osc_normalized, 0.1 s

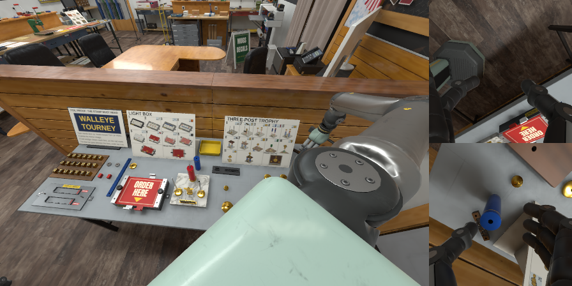R 168 -801 144, -1 -1 -100, 5 100 -1, 60, tips 0 -40 145, 23 38 146, 0 38 146, -23 38 146. L 420 421 224, 0 0 -100, 100 4 0, 56, tips 0 37 145, 23 -95 136, 0 -36 147, -23 -95 136. Base. Camera 113 -51 782, 51 -42 -75, -63 -77 0

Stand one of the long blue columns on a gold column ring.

[0.014, -0.040, -0.058, 0.000, 0.000, 0.000, 0.09, 0.000, 0.019, 0.001, 0.000, -0.013, 0.000, 0.000, -0.019, 0.000, 0.000, -0.016, 0.000, -0.003, 0.003, 0.000, 0.000, 0.000, 0.000, 0.11, 0.000, 0.000, 0.000, 0.000, 0.000, 0.000, 0.000, 0.000, 0.000, 0.000, 0.000, 0.000, 0.000, 0.000, 0.000]
